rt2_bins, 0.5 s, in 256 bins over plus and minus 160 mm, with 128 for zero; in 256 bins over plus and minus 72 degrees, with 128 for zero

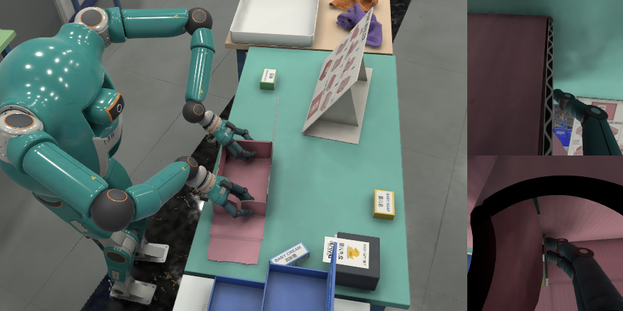R 578 -125 30, 73 1 -68, 0 100 1, 0, tips 0 -7 145, 12 6 146, -12 6 146. L 549 106 33, 75 1 -66, -3 100 -1, 21, tips 0 19 145, 12 -19 145, -12 -18 145. Base. Camera 750 -877 1139, -17 64 -75, 98 19 -6

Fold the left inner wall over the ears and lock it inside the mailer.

0 128 128 128 128 128 128 254 128 128 128 128 129 129 128 128 128 124 129 140 128 129 128 188 128 129 128 128 127 129 128 127 128 128 128 128
